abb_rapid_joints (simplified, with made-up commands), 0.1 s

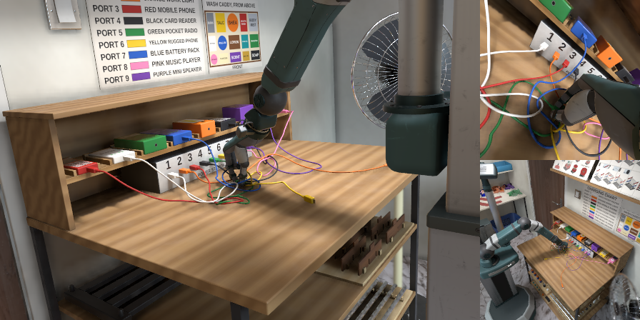R joints -81 60 82 1 3, 149 668 798, -3 0 -100, 20 98 0, 0, tips 14 37 124, 16 57 125, 7 44 68. Torso joints 645. Base. Camera -647 7 1117, 75 61 -25, 61 -79 -8
MoveAbsJ [-80.9,60.3,82.1,0.7,3.1], v10, fine, tool0;
g_MoveTo 0.0;
Set_thumb [14.5,37.2,123.9];
Set_index [16.3,57.1,124.8];
Set_middle [6.6,43.8,68.0];
Set_torso [645.4];
Set_base [0.0,0.0,0.0];

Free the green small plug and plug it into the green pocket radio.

MoveAbsJ [-81.0,60.3,82.1,0.7,3.1], v10, fine, tool0;
Set_thumb [16.5,48.9,120.0];
Set_index [17.8,47.2,121.3];
Set_middle [6.6,43.7,66.3];
Set_base [0.1,0.0,0.0];
